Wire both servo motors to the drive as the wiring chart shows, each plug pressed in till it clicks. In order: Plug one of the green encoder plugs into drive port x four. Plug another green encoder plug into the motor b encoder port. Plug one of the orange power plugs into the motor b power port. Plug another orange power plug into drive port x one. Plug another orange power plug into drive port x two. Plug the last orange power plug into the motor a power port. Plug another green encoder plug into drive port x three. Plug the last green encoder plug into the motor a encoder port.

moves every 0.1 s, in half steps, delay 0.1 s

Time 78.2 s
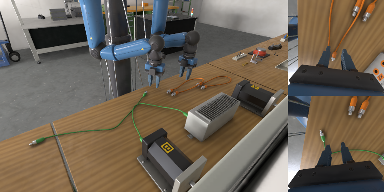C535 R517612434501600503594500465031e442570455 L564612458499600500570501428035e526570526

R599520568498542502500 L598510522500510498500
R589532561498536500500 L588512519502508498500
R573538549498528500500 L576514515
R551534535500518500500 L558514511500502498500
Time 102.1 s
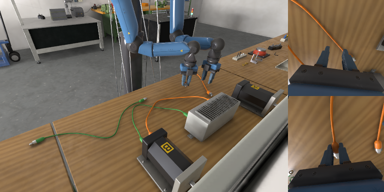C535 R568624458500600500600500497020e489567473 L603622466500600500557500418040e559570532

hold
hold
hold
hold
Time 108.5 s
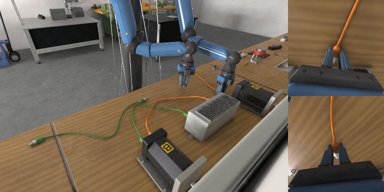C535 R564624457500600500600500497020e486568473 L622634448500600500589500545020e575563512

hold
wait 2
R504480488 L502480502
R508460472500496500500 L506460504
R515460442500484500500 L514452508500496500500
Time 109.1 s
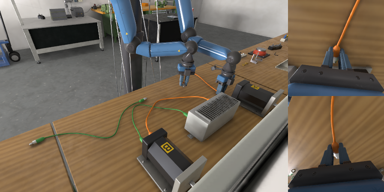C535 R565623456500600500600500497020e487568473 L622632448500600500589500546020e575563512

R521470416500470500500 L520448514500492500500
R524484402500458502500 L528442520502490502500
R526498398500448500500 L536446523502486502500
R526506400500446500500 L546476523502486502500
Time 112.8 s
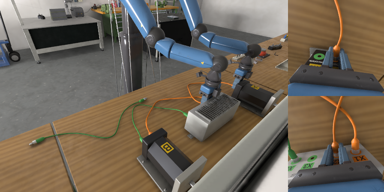C535 R582624406500600501581500559020e515550447 L645624452499600502581500559020e589556507

hold
hold
hold
L500500500
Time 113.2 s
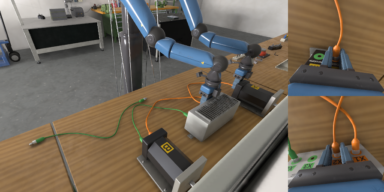C535 R581624406499600501581500559033e515550447 L645624452498600502581500559031e589555506

hold
hold
hold
R492474506 L494478504
R478450510 L484460508500498500500
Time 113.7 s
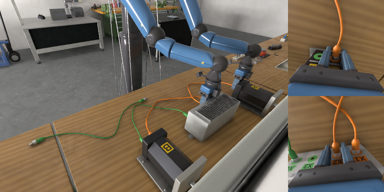C535 R581624406499600501581501559033e515550447 L645624452498600502581500559033e589555506

R444444505500506500500 L462454511500494500500
R406448497502512500500 L442456511500490500500
R382468488502518500500 L424464507500484500500
R374490480500524500500 L412474503500476500500
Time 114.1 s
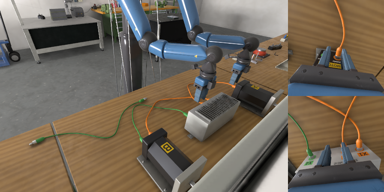C535 R570613407499600501583500555033e504558451 L638615454499600501578500562033e583560511

R372500476500530502500 L404486500500470500500
R372502474500532502500 L402496498500468500500
R372502474500534502500 L402502496500464502500
R374500476500536500500 L404502496500460502500
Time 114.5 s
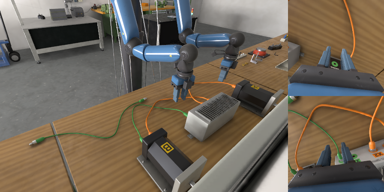C535 R542612402500600501593500537033e487566457 L617611454499600501564500577033e571565517

R374500476500538500500 L406500497500458502500
R372500476500540502500 L406500497500458500500
R374500476498540502500 L406500495500456500500
R374500476498542502497 L408500495500456500500
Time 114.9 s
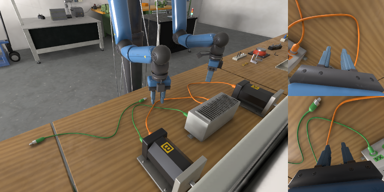C535 R515612396501600501600499510033e475569463 L596612453499600500537500593033e562568523

R374500476500542502497 L408500495500456502500
R374502476500542502500 L408500497500456502497
R374502476500542502500 L410500495500456500500
R374500476500540502500 L408500495500456500500
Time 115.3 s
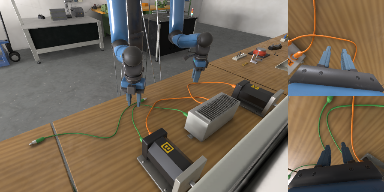C535 R491612392501600501599499483033e469570466 L579612452499600500508500600033e557569527

R372500476500540502500 L406500495498456500500
R372500476500538504500 L406500497500458502500
R372500476498536504500 L406502497500462502500
R372500476498534502500 L406504495500464500500
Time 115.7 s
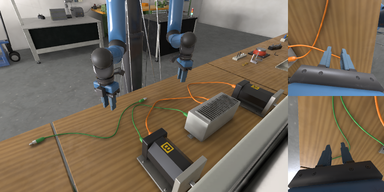C535 R461612386501600501587500451030e465569463 L555612451500600500471500596030e553570529

R372502474500532502500 L408508495500466500500
R374508474500530502500 L414510495500470502500
R384514480500524502500 L426512497500478502500
R402518484500518502500 L438512497500484502500
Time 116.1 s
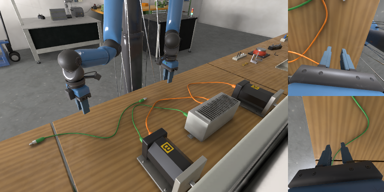C535 R433613380501600500573500432030e458567454 L535613450500600500448500585030e550569527

R428518487500512502500 L452512499498488500500
R452514493498506502500 L466510501498492500500
R476506496 L484504500
R492500500500502502500
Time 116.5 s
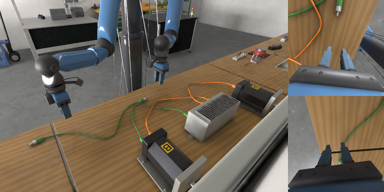C535 R417617377501600500566500425030e452565449 L524616450501600500440501580030e548569526

hold
R500500500500500500500
L500500500
B501493500
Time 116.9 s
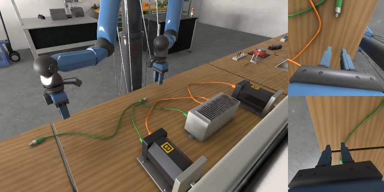C535 R416617377500600500566500425030e451564448 L524616450500600499440501580030e548569525

B503482500
B505469500
R494508492 L494502492502500500500 B506461500
L492502492 B507455500
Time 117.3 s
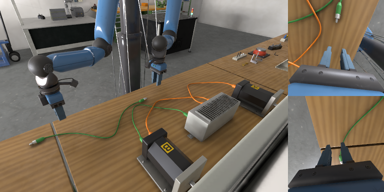C535 R412616373500600500566500425030e446564443 L520616445500600499440501580030e543569520

B507456500
B506460500
B505468500
B503479500
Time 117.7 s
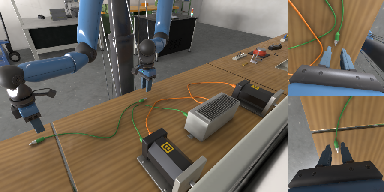C535 R396618357500600501566500425030e433564429 L504616430500600500440500580030e529569506

B501492500
hold
hold
hold
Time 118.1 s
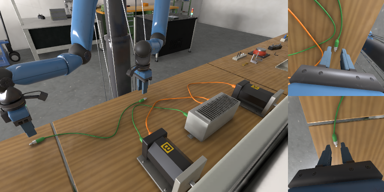C535 R393617354500600500566500425030e429564425 L501616427500600500440500580030e525569502

hold
hold
hold
hold
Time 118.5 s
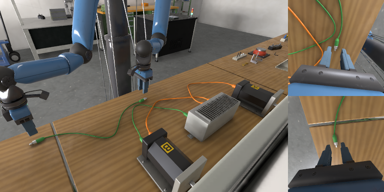C535 R393617354500600500566500425030e429564426 L501616427500600500440500580030e525569503

hold
hold
R502520504
R500546506500498500500
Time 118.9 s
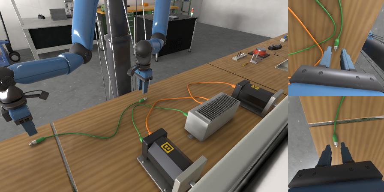C535 R393617355500600500566500425030e429564426 L501616427500600500440500580030e525569503

R500558506
R500558506
R502552504
R502540502
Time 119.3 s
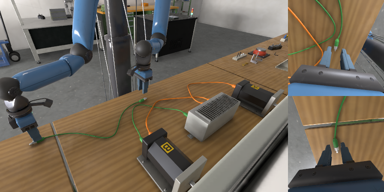C535 R393628356500600501566500425030e429565427 L501616427500600500440500580030e525569503

R500520500
hold
R500500500
R500500502500498500470
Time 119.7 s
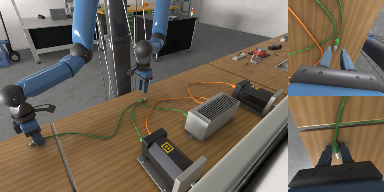C535 R393634356500600500566500425030e429565426 L501616427500600500440500580030e525569503

hold
hold
hold
hold
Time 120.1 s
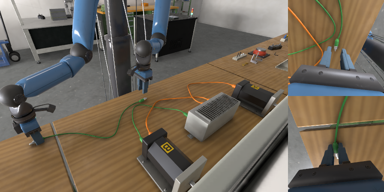C535 R393634356500600500567500426017e429565427 L501616427500600500440500580030e525569503

hold
hold
hold
hold
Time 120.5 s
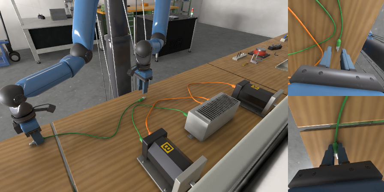C535 R393634356500600500567500426016e429565427 L501616427500600500440500580030e525569503

hold
hold
hold
hold
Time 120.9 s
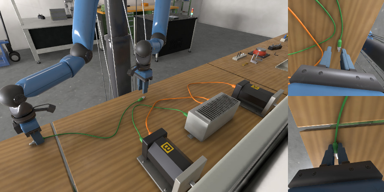C535 R393634356500600500567500426016e429565427 L501616427500600500440500580030e525569503

hold
L496500506500500500506
L490502512
L492520508500494500500
L498542504500488500500
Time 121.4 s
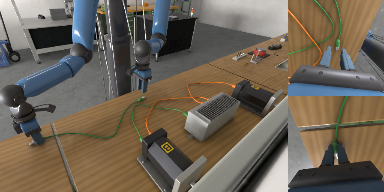C535 R393634356500600500567500426016e429565427 L500617428500600500440500580030e525569503

L496560506500486500500
L492568510500488500500
L494558508
L498540504500498500500
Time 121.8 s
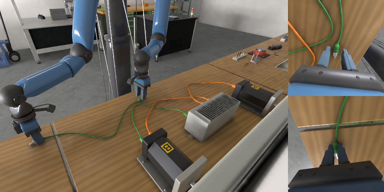C535 R393634356500600500567500426016e429565427 L499630430500600500432500574036e525569505

L500520500
hold
hold
L500498502500500500464
hold
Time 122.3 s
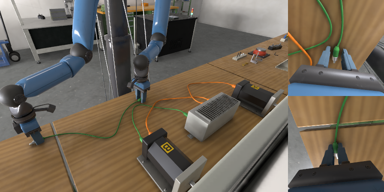C535 R393634356500600500567500426016e429565427 L499634430500600500432500573036e525569505

hold
hold
hold
hold
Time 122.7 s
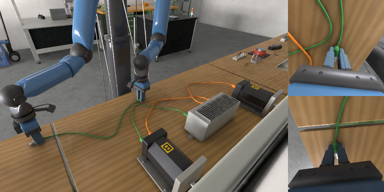C535 R393634356500600500567500426016e429565427 L499634430500600500432500573016e525569505

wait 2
R502484500 L504486502
R504466500 L510468504500502500500
R508446502 L516448508500504500500
R512430504500498500500 L520432510500504500500
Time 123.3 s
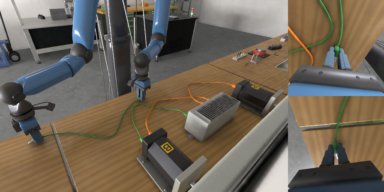C535 R394630356500600500567500426016e429565427 L500631430500600500433500574016e526569506

R514422504500496500500 L528428514500506500500
R516428504 L532432515500508500500
R520446506502496498500 L534446517500508500500
R526464508502494498500 L540464519502508500500
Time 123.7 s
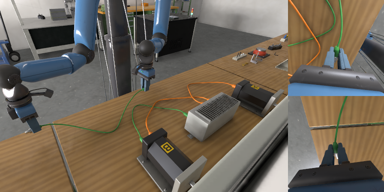C535 R397615357500600500568500427016e431566429 L505616433499600499436500577016e527570509

R540480517500492500500 L552480527502510498500
R558492529500492500500 L567488535500514498500
R583496543500488500500 L585494545500518500500
R603496554500484500500 L597494552500520500500
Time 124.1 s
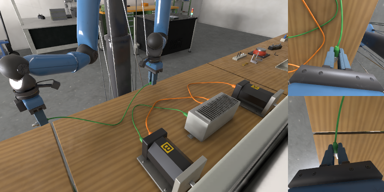C535 R406610360500600500572500431016e435567433 L517610439500600500443500582016e530570516

R621496562500482500500 L607496558500524500500
R631496566500480498500 L615496560500526498500
R635498568502478498500 L615496556500528498500
R637500568502476498500 L613496554502530498500
